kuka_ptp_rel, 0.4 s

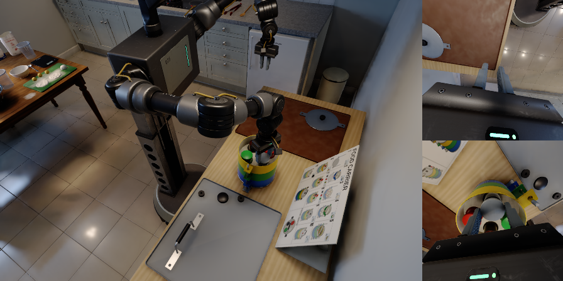R joints 98 11 -113 85 -69 10 18, 559 -114 195, -1 0 -100, -56 -83 0, 51. L joints 129 58 -131 128 -73 11 -125, 403 395 292, 0 0 -100, -99 16 0, 22. Torso joints 881. Base. Camera 669 -748 1013, -32 58 -75, 91 42 -7

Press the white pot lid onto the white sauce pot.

R: PTP_REL {A1 -2.16, A2 -0.72, A3 -2.15, A4 -1.46, A5 2.63, A6 -1.29, A7 -0.47}
R: GRIP(41.0)
L: PTP_REL {A1 -0.14, A2 0.02, A3 -0.05, A4 -0.08, A5 0.08, A6 -0.13, A7 -0.09}
SET_torso({t1 0.8})
